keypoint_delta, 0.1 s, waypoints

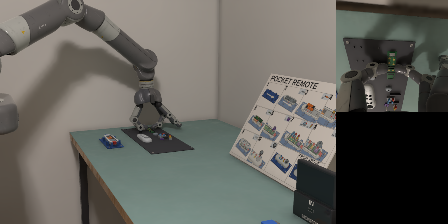R -77 396 1694, 6 100 2, 93 -6 37, 14, tips 0 -21 158, 30 119 161, 0 17 160, -30 119 162. Camera 404, 0 19 98, 100 1 0

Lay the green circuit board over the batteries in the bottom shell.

R500497500513499505487501494t500501499i500494504m500498499r500500501
